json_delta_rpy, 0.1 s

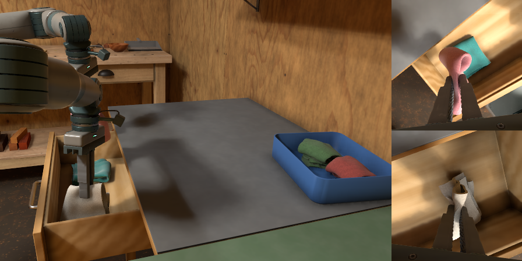R 557 -136 739, -7 -13 -99, -47 -87 15, 11. L 579 116 872, 5 11 -99, -47 -87 -12, 12. Base. Camera 566 -939 1203, 31 88 -35, 95 -32 3

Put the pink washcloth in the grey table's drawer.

{"right": {"position": {"x": -0.8, "y": 4.5, "z": -3.2}, "rotation": {"roll": -0.4, "pitch": 0.2, "yaw": 0.0}, "grip": 0.06}, "left": {"grip": 0.07}}
